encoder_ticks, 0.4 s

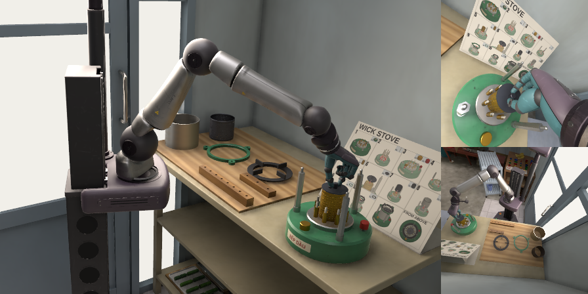R joints 36 34 4 77 35 47 -64, 606 -251 194, 1 3 -100, 98 19 1, 5, tips 15 32 124, 16 60 125, 7 44 65, -10 43 57, -21 42 52. Torso joints 616. Base. Camera -28 -1377 776, 23 90 -37, 97 -22 6
2461,2436,2089,2922,2442,2581,1325,5,15,32,124,16,60,125,7,44,65,-10,43,57,-21,42,52,616,0,0,2048

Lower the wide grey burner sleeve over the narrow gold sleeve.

2448,2404,2084,2913,2427,2617,1353,13,15,27,124,15,66,125,7,42,70,-10,41,63,-22,40,56,616,0,0,2048
